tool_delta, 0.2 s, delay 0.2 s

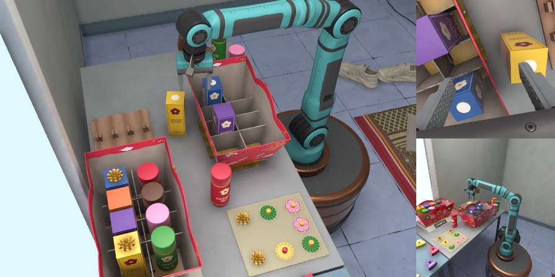R -37 945 1006, 0 100 0, -99 0 -10, 78. Base. Camera 1188, 0 77 64, 100 -1 0

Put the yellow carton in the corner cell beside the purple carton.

R466568542499500513500 B500500500
